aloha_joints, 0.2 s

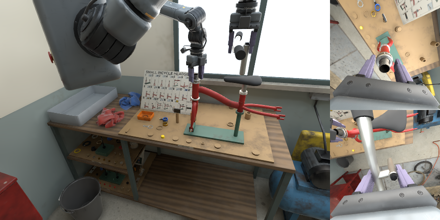R joints 138 30 -131 96 -73 38 -73, 515 -240 539, 0 0 -100, 64 -77 1, 61. L joints 105 5 -113 82 -71 18 78, 509 2 359, 0 0 -100, 100 2 0, 54. Torso joints 522. Base. Camera -79 -694 698, 42 75 -50, 85 -52 -6
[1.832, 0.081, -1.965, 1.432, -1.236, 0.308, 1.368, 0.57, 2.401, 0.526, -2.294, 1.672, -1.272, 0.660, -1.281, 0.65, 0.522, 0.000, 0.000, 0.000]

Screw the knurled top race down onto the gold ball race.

[1.835, 0.078, -1.967, 1.429, -1.234, 0.311, 1.831, 0.57, 2.403, 0.525, -2.294, 1.668, -1.275, 0.665, -1.285, 0.54, 0.522, 0.000, 0.000, 0.000]
